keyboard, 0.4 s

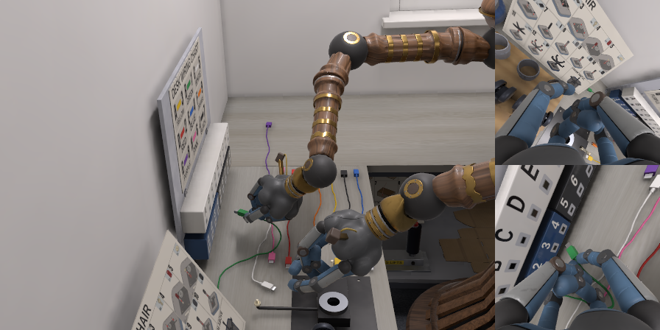R -40 887 1306, -62 67 40, 57 74 -35, 0, tips 0 22 143, 11 0 176, 0 -24 106, -11 0 175. L 53 720 844, -77 63 7, -63 -78 6, 0, tips 0 -22 142, 20 0 178, 0 24 106, -20 0 178. Base. Camera 962, -3 49 87, 100 6 0

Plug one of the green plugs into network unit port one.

R> a1 r4 s57 q12
